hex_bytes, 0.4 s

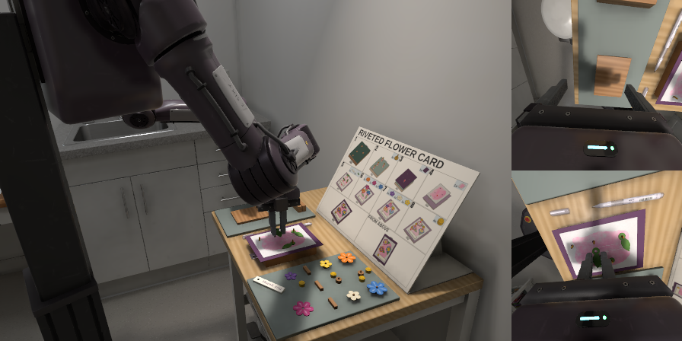R 30 502 816, 0 100 0, 97 0 22, 15. L -57 480 1034, 0 100 0, 33 0 -94, 110. Base. Camera 567, -2 37 93, 100 6 0

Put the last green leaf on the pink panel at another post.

8867DE85580381782AE5D7FD8047FE800800800000800800800
